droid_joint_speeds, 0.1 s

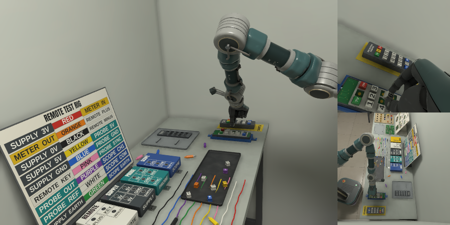R joints 133 37 100 129 7 0 -89, -43 -550 80, -2 -19 -98, -99 -15 5, 1, tips 15 34 124, 16 57 125, 7 45 63, -10 42 56, -22 42 51. Torso joints 631. Base. Camera 1039 26 561, -70 -64 -32, -64 76 -10

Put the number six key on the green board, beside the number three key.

[-0.04, 0.31, 0.07, 0.03, -0.09, -0.58, -0.03, 1.00, 0.000, 0.000, 0.000, 0.000, 0.000, 0.000, 0.000, 0.000, 0.000, 0.000, 0.000, 0.000, 0.000, 0.000, 0.000, 0.000, 0.000, 0.000, 0.00]
